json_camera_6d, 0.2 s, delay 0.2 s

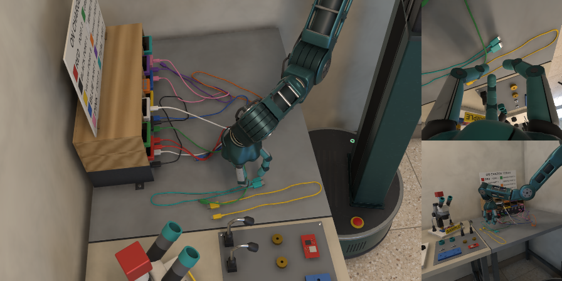R 94 90 1178, 20 67 71, 71 40 -58, 25, tips 0 -15 153, 28 16 153, -13 7 153. Base. Camera 1058, -6 -62 -78
{"arm": {"position": [0.094, 0.090, 1.178], "rotation": [0.677, -0.620, 0.397, 0.709, 0.404, -0.578], "gripper": 0.025, "thumb": [0.000, -0.015, 0.153], "index": [0.028, 0.016, 0.153], "middle": [-0.013, 0.007, 0.153]}, "base": [0.000, 0.000, 0.000]}

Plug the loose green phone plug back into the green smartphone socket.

{"arm": {"position": [0.082, 0.088, 1.172], "rotation": [0.844, -0.192, 0.500, 0.534, 0.379, -0.756], "gripper": 0.025, "thumb": [0.000, -0.014, 0.153], "index": [0.028, 0.016, 0.153], "middle": [-0.013, 0.007, 0.153]}, "base": [0.000, 0.000, 0.000]}
